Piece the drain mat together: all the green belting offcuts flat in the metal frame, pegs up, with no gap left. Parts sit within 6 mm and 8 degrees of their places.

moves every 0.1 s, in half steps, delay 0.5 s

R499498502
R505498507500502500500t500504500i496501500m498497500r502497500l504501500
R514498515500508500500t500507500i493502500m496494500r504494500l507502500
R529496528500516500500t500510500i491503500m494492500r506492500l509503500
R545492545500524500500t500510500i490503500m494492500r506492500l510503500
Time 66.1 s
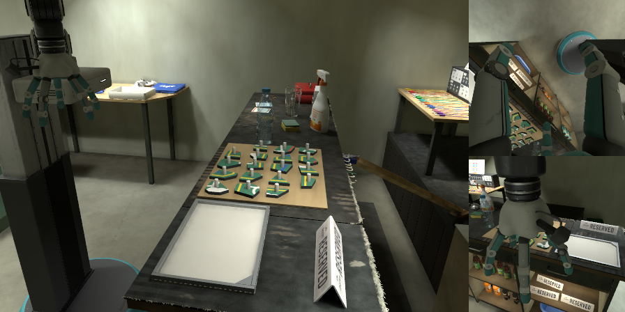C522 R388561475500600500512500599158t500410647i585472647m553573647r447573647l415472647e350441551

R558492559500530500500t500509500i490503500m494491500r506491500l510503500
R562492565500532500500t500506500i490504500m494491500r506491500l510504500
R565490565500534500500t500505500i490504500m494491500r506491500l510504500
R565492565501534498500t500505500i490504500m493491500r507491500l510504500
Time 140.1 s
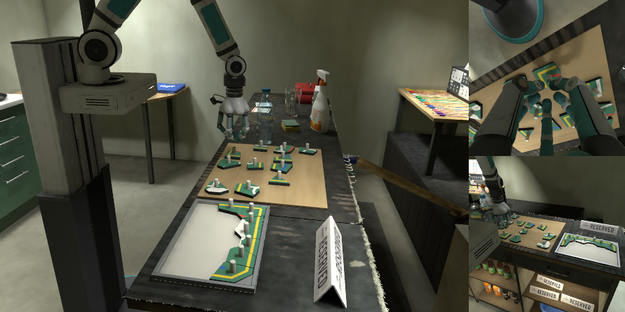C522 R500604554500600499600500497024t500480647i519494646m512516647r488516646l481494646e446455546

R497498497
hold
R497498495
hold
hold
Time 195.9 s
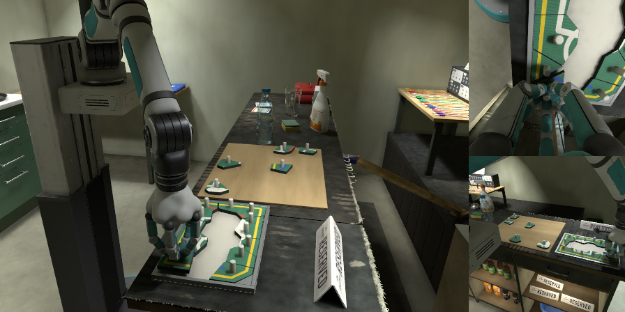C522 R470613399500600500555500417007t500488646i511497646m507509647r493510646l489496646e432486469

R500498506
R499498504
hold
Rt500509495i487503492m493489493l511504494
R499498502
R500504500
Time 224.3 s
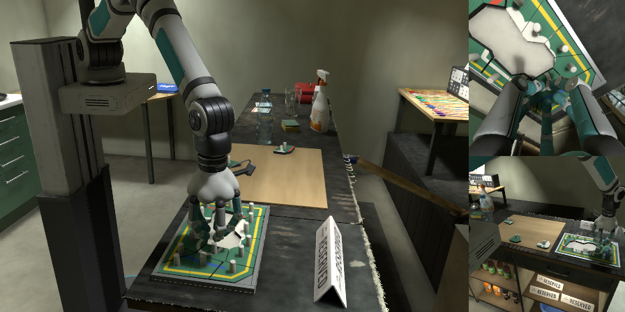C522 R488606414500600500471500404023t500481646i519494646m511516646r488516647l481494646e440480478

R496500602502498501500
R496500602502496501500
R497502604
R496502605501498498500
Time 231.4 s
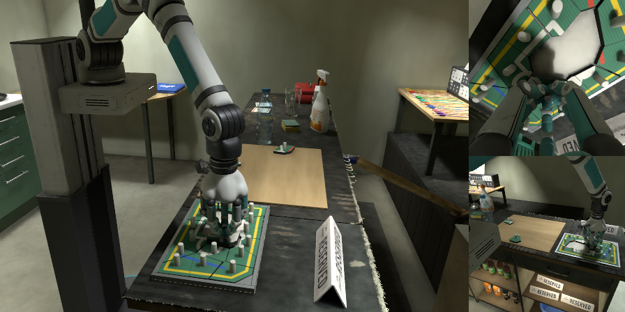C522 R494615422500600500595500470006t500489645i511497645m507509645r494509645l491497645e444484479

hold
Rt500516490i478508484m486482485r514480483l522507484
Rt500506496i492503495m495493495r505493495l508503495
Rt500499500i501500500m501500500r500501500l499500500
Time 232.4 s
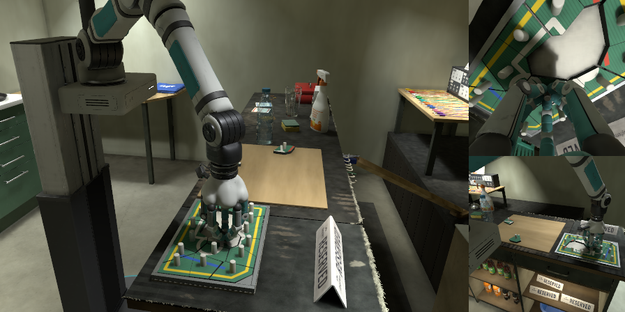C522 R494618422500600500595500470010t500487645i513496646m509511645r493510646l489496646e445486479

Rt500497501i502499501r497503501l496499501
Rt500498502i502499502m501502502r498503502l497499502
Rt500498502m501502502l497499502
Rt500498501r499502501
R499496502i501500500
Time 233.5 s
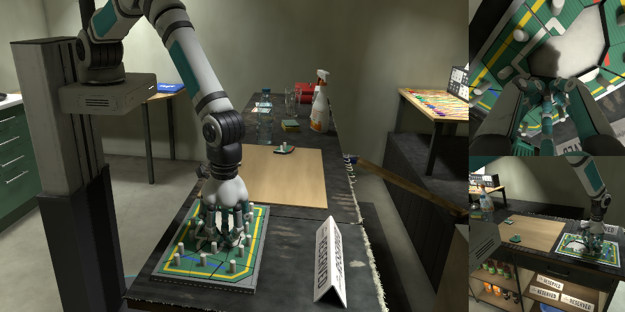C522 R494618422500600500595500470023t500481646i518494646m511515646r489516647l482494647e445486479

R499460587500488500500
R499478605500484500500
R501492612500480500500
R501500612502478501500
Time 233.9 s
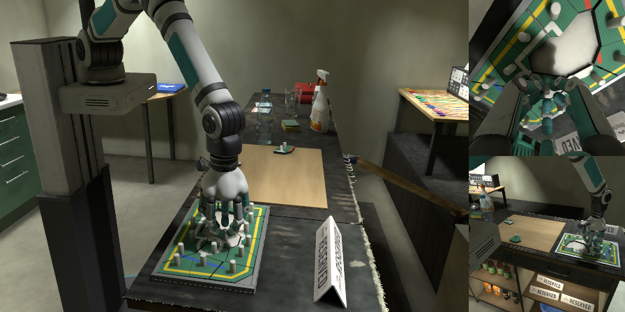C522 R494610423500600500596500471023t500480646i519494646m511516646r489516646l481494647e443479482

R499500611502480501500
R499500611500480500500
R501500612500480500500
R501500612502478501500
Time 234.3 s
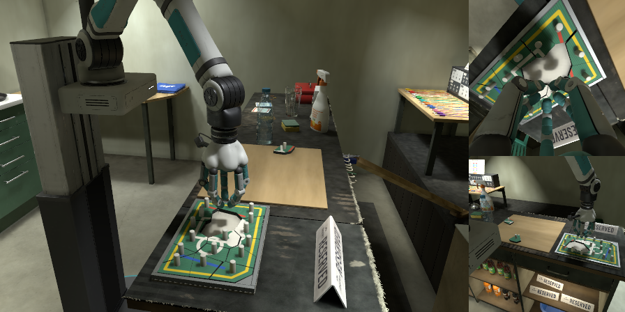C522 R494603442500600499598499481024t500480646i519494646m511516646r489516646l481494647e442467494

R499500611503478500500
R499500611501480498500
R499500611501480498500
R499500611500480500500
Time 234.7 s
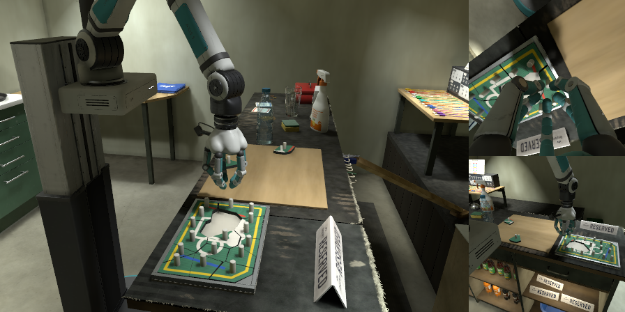C522 R494603466500600499600500496024t500480646i519494646m511516646r489516646l481494647e442460505

R498502609502480501500
R500502609503480500500
R499502608503480500500
R499500602501480498500
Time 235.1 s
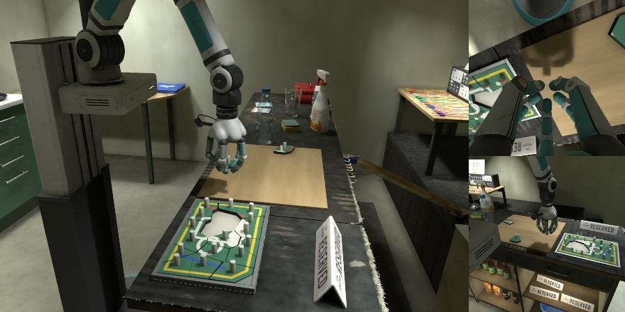C522 R494604490500600499599500512024t500480646i519494646m512516646r489516646l481494647e443456516

R499500592500480500500
R499500568502486501500
R499500541503492500500
R498498517
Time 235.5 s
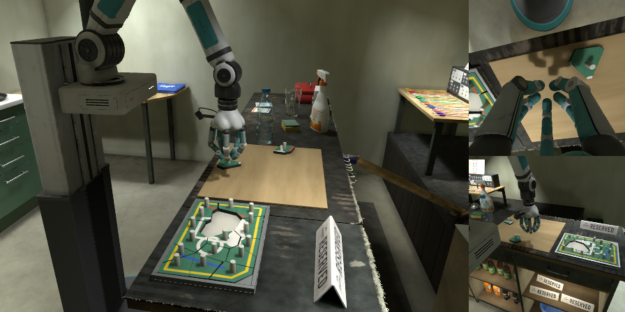C522 R495604514500600500596500527024t500480646i519494646m512516646r489516646l481494647e443454528

hold
hold
hold
hold
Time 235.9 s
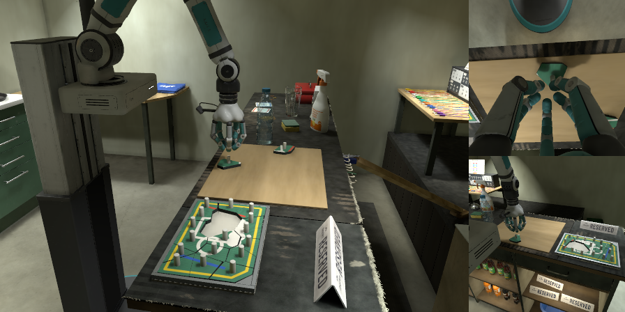C522 R495605532500600499592501538024t500480646i519494646m512516646r489516646l481494647e444454535

hold
R497500495
hold
hold
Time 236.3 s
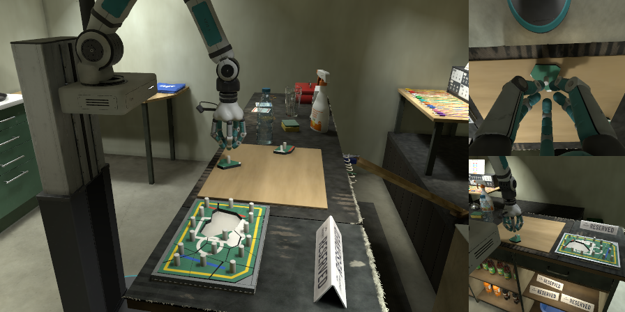C522 R495604533500600500592500539024t500480646i519494646m512516646r489516646l481494647e444453536

hold
R498520499
R498540499t500501500i499500500m499499500r501499500l502500500
R500548497t500505500i496501500m498496500r503496500l505501500
R500544497
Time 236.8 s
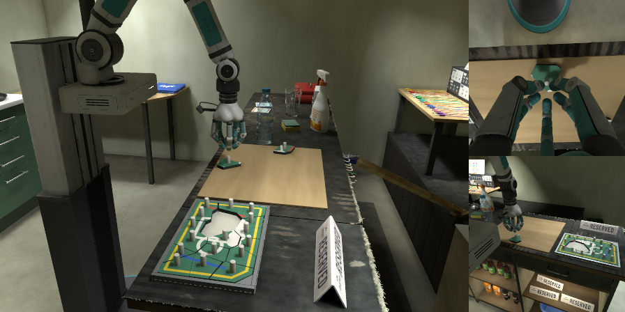C522 R495605533500600500592500539024t500480646i519494646m512516646r489516646l481494647e444454535

R497532497t500505500i496501500m497496500r503496500l505502500
R496518499t500504500i496501500m497496500r503496500l505502500
R496508499t500503500i496501500m497496500
Rt500504498i495502497m497495497r503495497l506502497
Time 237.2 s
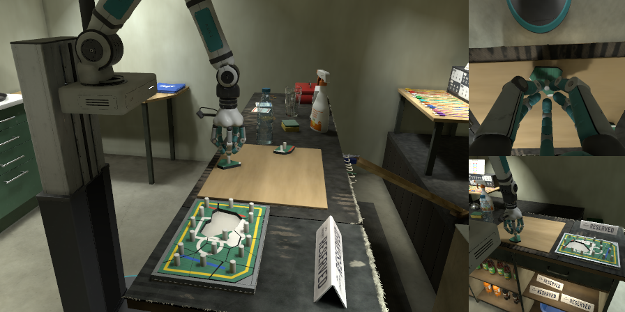C522 R495612533500600500592500539021t500482646i518494646m511515647r489515647l483494647e449458535

Rt500511494i485505491m491487490r509487490l515505490
Rt500517489i478507484m486481483r514480483l523508482
R498496499t500514491i481506487m487483486r512483486l520506485
R498484499t500514491
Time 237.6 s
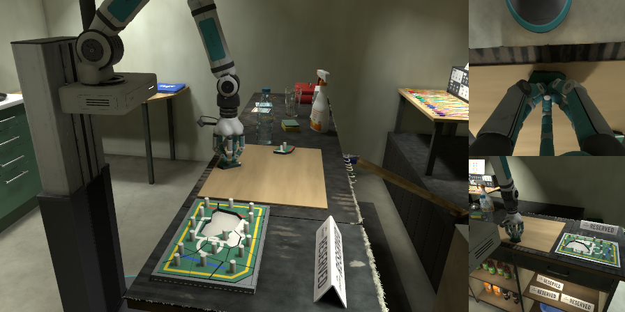C522 R495617533500600500592500539012t500487647i514496647m508512647r492511647l487496647e453461535

R497470497i480506486m487483485r512483485l521506485
R497450492t500515490i479507485m486482484r513482485
R497438479l522507484
R497444449
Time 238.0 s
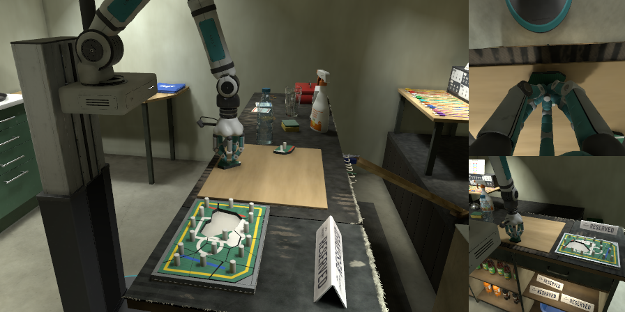C522 R495617533500600500592500539007t500489645i511496645m507509645r494509645l490497645e453461535

R493460420
R492476400t500516489i478507484m485481483r513481484
R491490391
R492496390l523507483
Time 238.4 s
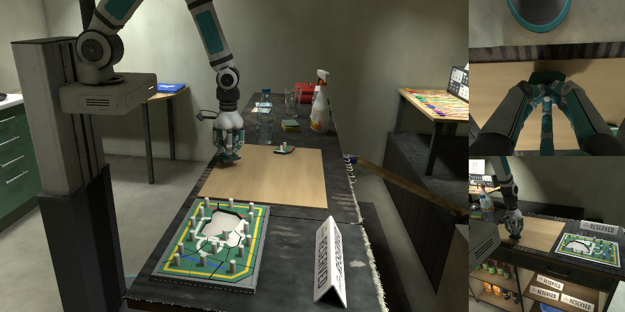C522 R495608531500600500592500539006t500489645i511496645m507509645r494509645l490497645e446455534

R490498390t500517489
R490498393i477508483m485480482r514480483l524507482
R490500393t500517488
R491498391
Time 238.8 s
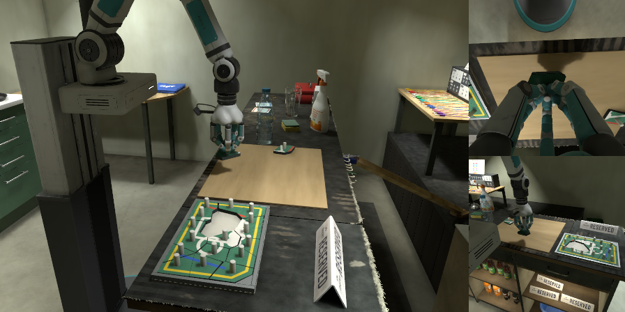C522 R494602511500600501592499539006t500489645i511496645m507509645r494509645l490497645e441453525

R491498391
R491498391
R491500391t500518488i476508482m484480481r514479482l525507481
R491498391m484479481
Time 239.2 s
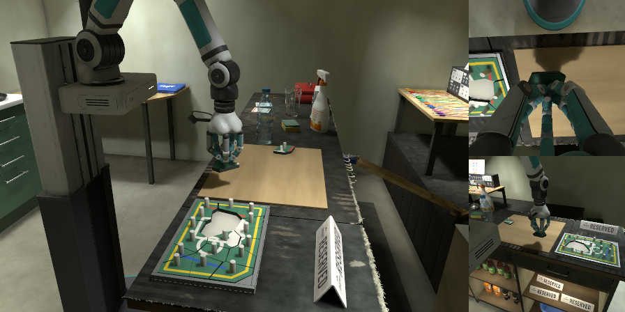C522 R492602488500600501592500539006t500489645i511496645m507509645r494509645l490497645e440455514

R491498391i476508481r515479481
R491504394
R492512400
R493530420
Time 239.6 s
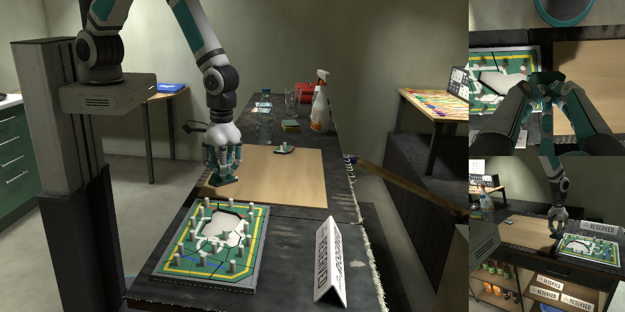C522 R491602464500600501592500539006t500489645i511497645m507509645r494509645l490497645e440460503

R495544445
R497544473
R497532492
R499514502
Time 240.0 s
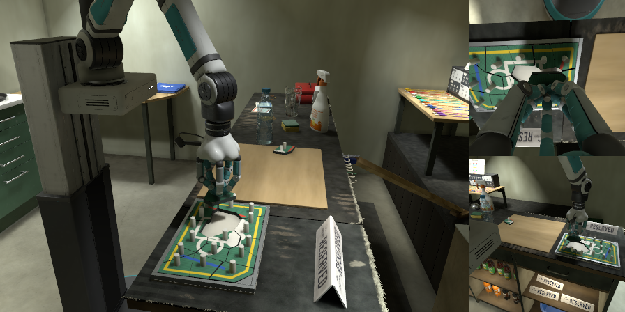C522 R489603441500600501592500539006t500489645i511497645m507509645r494509645l490497645e440467491

R499502504
hold
R497498503
hold
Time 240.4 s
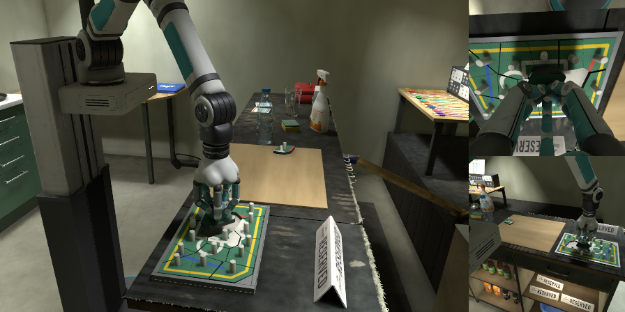C522 R489612432500600501592500539006t500489645i511497645m507509645r494509645l490497645e442476485

hold
hold
R498496506
hold
hold
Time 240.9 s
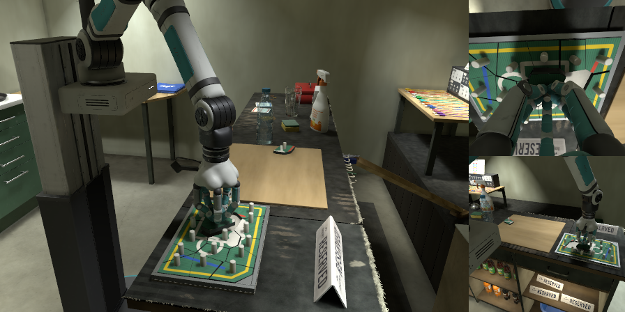C522 R489613433500600500592500539006t500489645i511497645m507509645r494509645l490497645e442476485

R499498502
hold
R499502502500504500500
R497510500500508500500
R497514500500508500500
R497514500
R497510500t500519487i476508482m483479481r514479482
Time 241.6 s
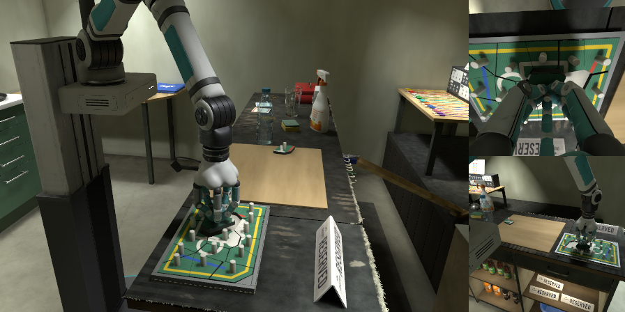C522 R489613433500600500592500539006t500489645i511497645m507509645r494509645l490497645e442475485

R497508500
R497506500
R497504500
hold
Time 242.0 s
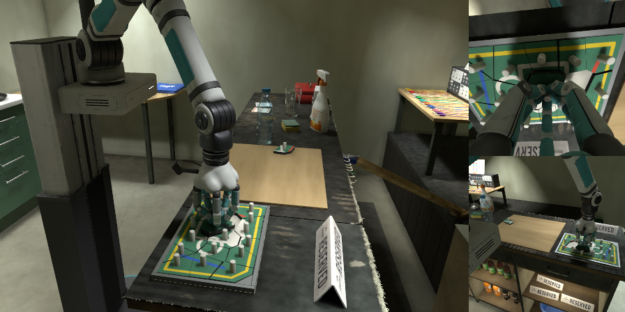C522 R489616433500600500594500535006t500489645i511497645m507509645r494509645l490497645e443477484

hold
R497498503
hold
hold
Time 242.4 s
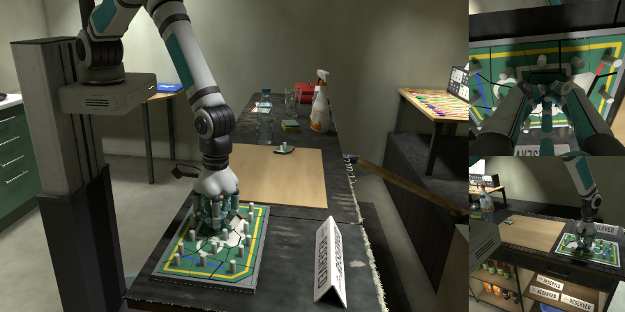C522 R489618433500600500594500535006t500489645i511497645m507509645r494509645l490497645e443479483

Rt500510494i487504492m491489491r508489492l514504491
Rt500501500i499500500m500499500r500499500l501500500
Rt500499500i501500500m500501500r500501500l499500500
hold
Rt500499499i500500499m500500499r500500499l500500499
Ri501500499m500500499r500500499l500500499
Rt500495499i504498499m503503499r497503499l496498499
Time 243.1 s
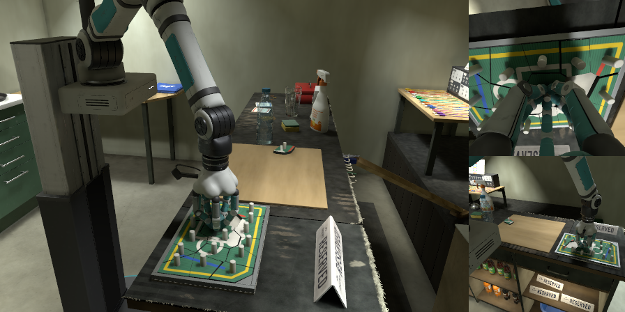C522 R489618433500600500594500535007t500489645i511497645m507510645r493509645l490497646e443479483

Rt500494500i506498500m504505500r496505500l493497500
Rt500494501i506498501r496505501
Ri503499502
Rt500499501m500501501r499501501l498500501
Rm500500501
hold
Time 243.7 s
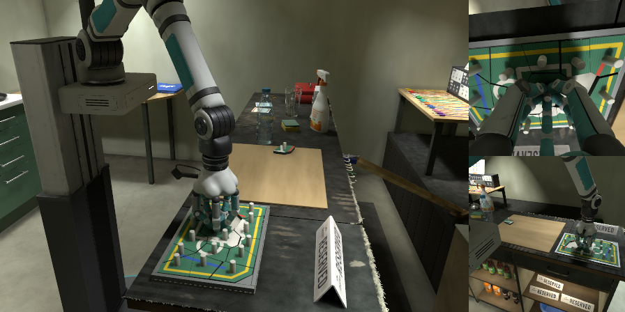C522 R489618433500600500594500535014t500485645i515495644m509512645r491512645l486496645e443479483

hold
R499490502
R499478502
R500458506
R504440517
R514436539
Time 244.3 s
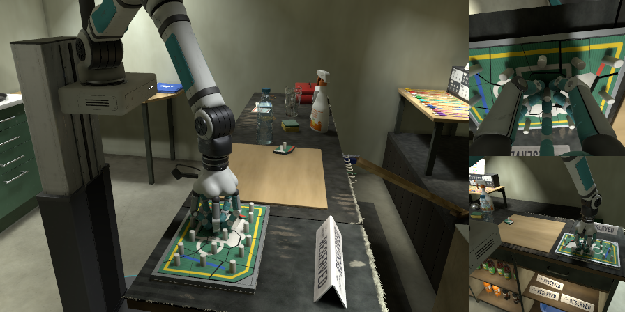C522 R489618433500600500594500535024t500480646i519494646m512516647r488516646l481494646e443479483

R526450565500502500500
R537470588
R542486598500502500500
R544496602500504500500
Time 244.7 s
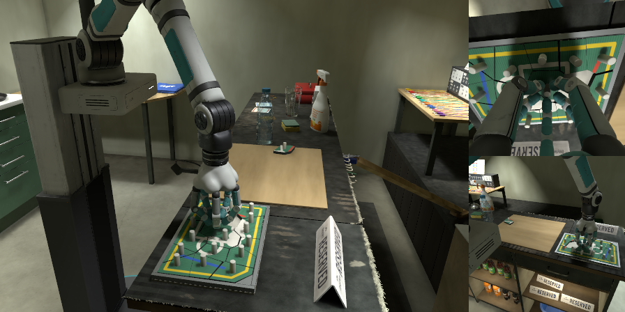C522 R489612433500600500594500535023t500480646i519494646m512516647r488516646l481494646e442473486

R543500603500504500500
R541500602500504500500
R542498601
R542500601501504498500
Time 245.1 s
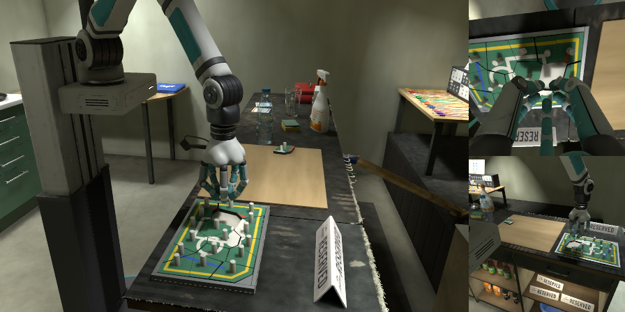C522 R494603445500600500594500534023t500480646i519494646m512516647r488516646l481494646e442467494

R544500602
R542500601503504500500
R542500601
R544502599500504500500
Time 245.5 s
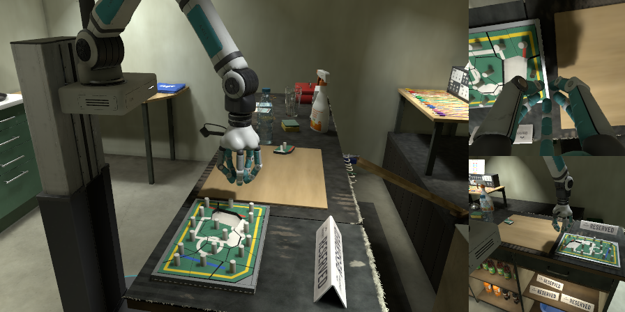C522 R505603470500600499595501531023t500480646i519494646m512516647r488516646l481494646e448464507

R542500601
R542500601501502498500
R542500601501504498500
R544500599
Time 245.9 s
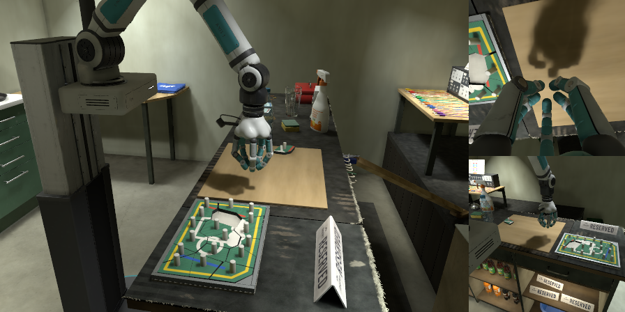C522 R515603492500600500596500528023t500480646i519494646m512516647r488516646l481494646e453464518

R544500599501504498500
R544500599
R544500599503504500500
R542500598
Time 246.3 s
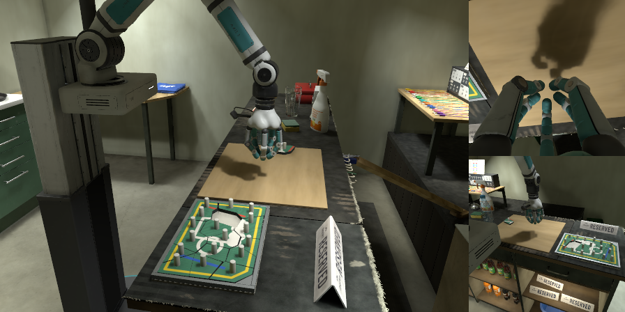C522 R524604514500600499597500526023t500480646i519494646m512516647r488516646l481494646e457466528

R542500598500504500500
R541500596
R539500592501502498500
R532498573501502498500
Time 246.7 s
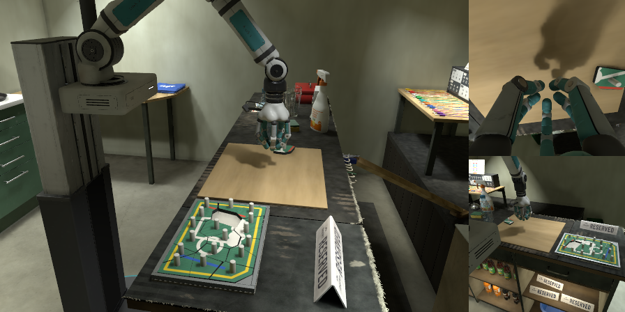C522 R534604537500600499597500524023t500480646i519494646m512516647r488516646l481494646e462470539

R520498547501502498500
R510498525
hold
hold
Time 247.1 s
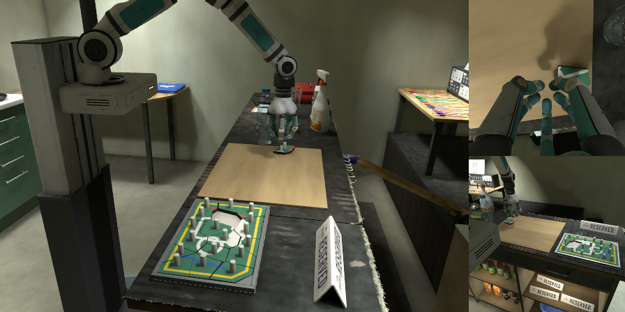C522 R544605558499600499598501521023t500480646i519494646m512516647r488516646l481494646e467477549

hold
hold
hold
R498498496
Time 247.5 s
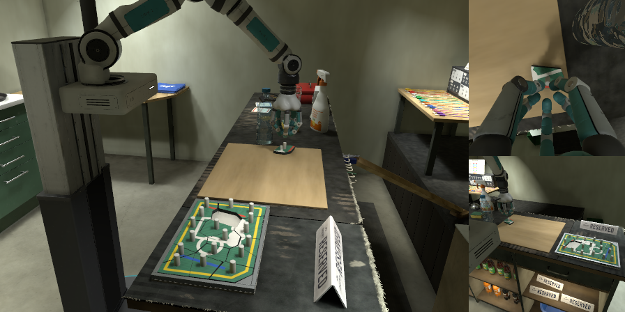C522 R548605568500600499598500520023t500480646i519494646m512516647r488516646l481494646e468480553

R497496495
hold
hold
hold
R498520499
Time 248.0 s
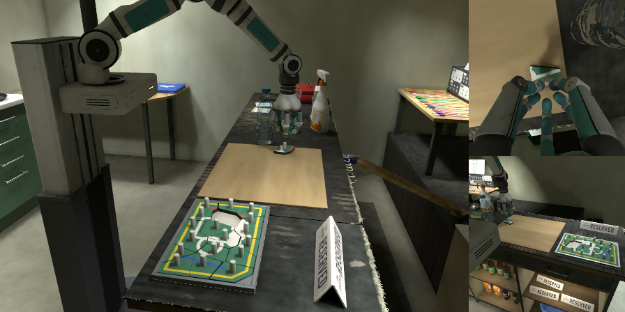C522 R548605568500600500598500520023t500480646i519494646m512516647r488516646l481494646e468480553

R498540499t500501500i499500500m499499500r501499500l501500500
R497550497t500504500i496501500m497496500r503496500l504501500
R498544499
R497532497t500504500i495502500m497496500r503496500l505501500
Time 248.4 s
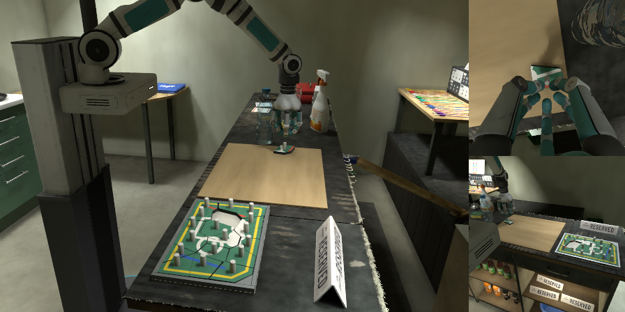C522 R548605567500600500598500520023t500480646i519494646m512516647r488516646l481494646e468480552

R496518499t500504500i495502500m497496500r503496500l505501500
R496508499t500504500l505501500
Rt500504498i494502497m496495497r504495497l506502497
Rt500510494i485505490m490487490r509487490l514505490
